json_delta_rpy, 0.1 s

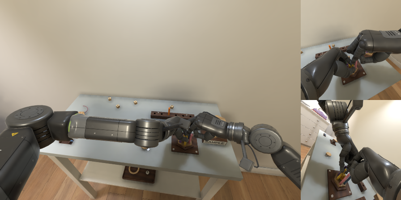R 487 -79 98, 25 52 -82, 34 74 57, 0, tips 21 44 80, 17 47 124, 6 44 74, -9 33 67, -22 38 60. L 486 -74 71, 0 -58 -82, -100 7 -5, 0, tips 16 -36 124, 16 -55 126, 7 -44 66, -10 -41 59, -21 -40 54. Base. Head 8 31. Camera 157 11 526, 76 12 -64, 14 -99 -2

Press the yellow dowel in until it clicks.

{"right": {"position": {"x": -0.5, "y": -1.0, "z": 5.4}}, "left": {"thumb": {"thumb_x": -0.3, "thumb_y": 2.7, "thumb_z": 0.9}, "index": {"index_x": -0.5, "index_y": -2.8, "index_z": 1.1}}}
